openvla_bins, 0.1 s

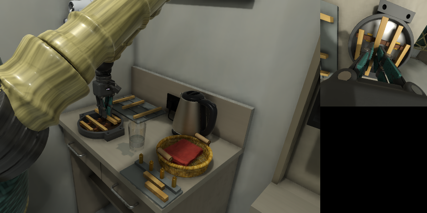R -243 26 1016, -6 91 41, -72 25 -65, 12. Base. Camera 528, 5 -91 -42

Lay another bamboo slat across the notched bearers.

128 128 128 128 128 128 1 128 128 128
